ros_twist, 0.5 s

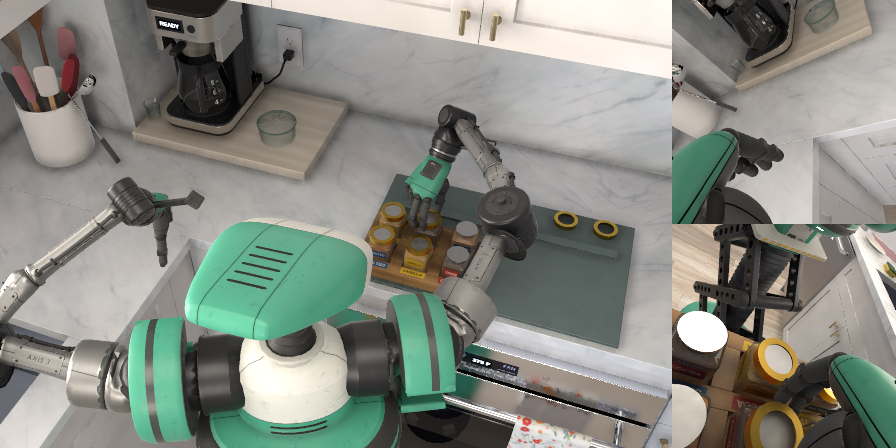R 512 -324 97, 0 -1 -100, -69 72 -1, 48, tips 15 15 124, 23 78 126, 6 79 125, -10 42 56, -21 42 51. L 392 228 222, 0 0 -100, -100 0 0, 96, tips 15 12 123, 21 -106 124, 4 -106 125, -13 -107 122, -28 -104 102. Base. Camera -659 -8 1258, 71 -7 -70, -11 -99 -2

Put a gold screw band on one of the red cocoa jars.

right_twist: {linear: {x: -0.003, y: 0.002, z: -0.003}, angular: {x: 0.00, y: 0.00, z: -1.71}}
right_gripper: {position: 0.033}
right_thumb: {thumb_x: 0.000, thumb_y: 0.000, thumb_z: 0.000}
right_index: {index_x: 0.000, index_y: 0.000, index_z: 0.000}
right_middle: {middle_x: 0.000, middle_y: 0.000, middle_z: 0.000}
right_ring: {ring_x: 0.000, ring_y: 0.000, ring_z: 0.000}
right_little: {little_x: 0.000, little_y: 0.000, little_z: 0.000}
left_twist: {linear: {x: 0.000, y: 0.000, z: 0.000}, angular: {x: 0.00, y: 0.00, z: 0.00}}
left_gripper: {position: 0.096}
left_thumb: {thumb_x: 0.000, thumb_y: 0.000, thumb_z: 0.000}
left_index: {index_x: 0.000, index_y: 0.000, index_z: 0.000}
left_middle: {middle_x: 0.000, middle_y: 0.000, middle_z: 0.000}
left_ring: {ring_x: 0.000, ring_y: 0.000, ring_z: 0.000}
left_little: {little_x: 0.000, little_y: 0.000, little_z: 0.000}
cmd_vel: {linear: {x: 0.000, y: 0.000}, angular: {z: 0.000}}
